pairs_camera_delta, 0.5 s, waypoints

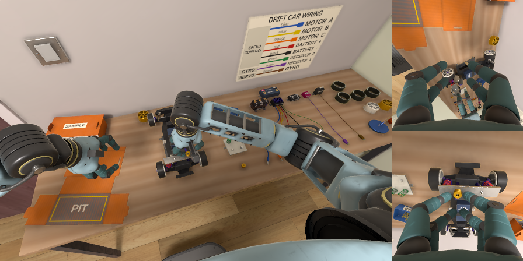R -33 57 607, -6 46 88, -94 27 -20, 19, tips 17 -18 131, 19 17 131, -19 11 131, -19 -9 131. L -246 76 512, 14 20 97, -5 -98 20, 36, tips 19 26 131, 19 -26 131, -19 -26 132, -19 26 131. Base. Head -17 53. Camera 656, 0 -60 -80

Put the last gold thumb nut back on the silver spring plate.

R: position x=+46 y=-11 z=-15 rotation rx=-0.5 ry=-14.7 rz=-19.4 grip=+5 thumb thumb_x=+1 thumb_y=-2 thumb_z=+0 index index_x=+0 index_y=+3 index_z=+0 middle middle_x=+0 middle_y=+9 middle_z=+0 ring ring_x=+0 ring_y=-11 ring_z=+0 | L: position x=+0 y=+0 z=+0 grip=+1 thumb thumb_x=+0 thumb_y=-1 thumb_z=+0 index index_x=+0 index_y=+0 index_z=+0 middle middle_x=+0 middle_y=+0 middle_z=+0 ring ring_x=+0 ring_y=+0 ring_z=+0 | base forward=+0 left=+0 turn_left=+0.0
